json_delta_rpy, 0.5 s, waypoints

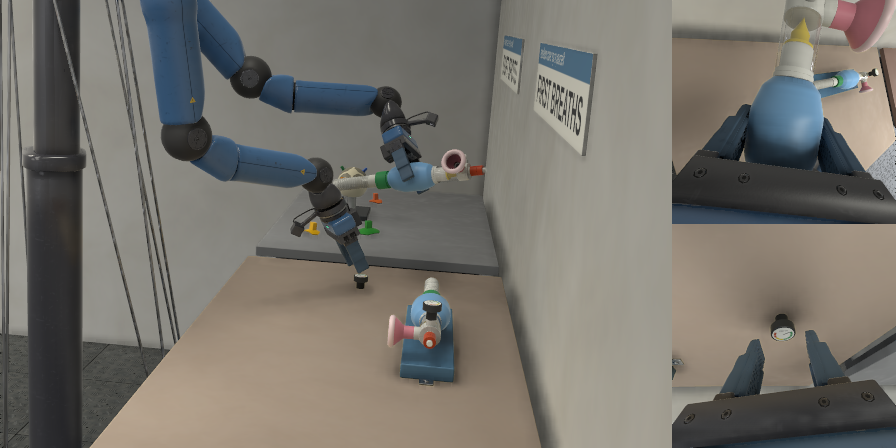R 520 -98 60, 48 3 -88, -6 100 0, 50. L 652 -76 239, 12 -69 -71, -69 -58 45, 74. Base. Camera -130 -2020 589, 29 93 -21, 96 -28 6

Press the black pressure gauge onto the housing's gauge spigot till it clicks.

{"right": {"position": {"x": 5.9, "y": 0.6, "z": -23.0}, "rotation": {"roll": 0.1, "pitch": 0.0, "yaw": 0.0}}, "left": {"position": {"x": 0.0, "y": 0.1, "z": 0.5}, "rotation": {"roll": -0.1, "pitch": -0.1, "yaw": 0.0}, "grip": 0.63}}
